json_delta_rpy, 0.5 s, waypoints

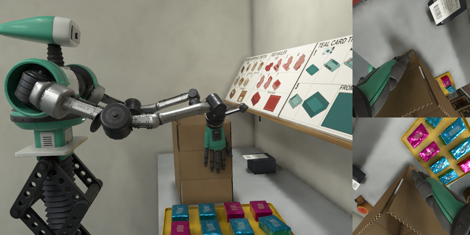R 614 -74 233, -9 92 -38, 10 -37 -92, 29, tips 56 104 74, 27 143 97, 4 153 102, -18 144 98, -40 123 85. L 613 148 233, 12 -92 -38, 0 -39 92, 27, tips 55 -104 74, 26 -140 101, 4 -153 102, -18 -144 98, -40 -123 86. Base. Camera 458 -1188 503, 1 99 -14, 100 -2 -6

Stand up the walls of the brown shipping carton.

{"right": {"position": {"x": -14.2, "y": -9.7, "z": 48.0}, "rotation": {"roll": 0.2, "pitch": 0.1, "yaw": 0.2}, "index": {"index_x": -0.4, "index_y": -0.1, "index_z": 0.1}, "middle": {"middle_x": -0.3, "middle_y": -0.3, "middle_z": 0.6}, "ring": {"ring_x": 0.1, "ring_y": 0.2, "ring_z": -0.2}, "little": {"little_x": 0.0, "little_y": -0.1, "little_z": 0.1}}, "left": {"position": {"x": -13.9, "y": 6.3, "z": 48.0}, "rotation": {"roll": 0.0, "pitch": -0.1, "yaw": 0.0}, "thumb": {"thumb_x": -0.1, "thumb_y": 0.0, "thumb_z": 0.0}, "index": {"index_x": 0.6, "index_y": -2.9, "index_z": -3.8}, "middle": {"middle_x": 0.2, "middle_y": -0.1, "middle_z": 0.2}, "ring": {"ring_x": -0.1, "ring_y": -0.3, "ring_z": -0.4}, "little": {"little_x": -0.1, "little_y": 0.0, "little_z": 0.0}}, "base": {"forward": 0.3, "left": 0.0, "turn_left": 0.0}}
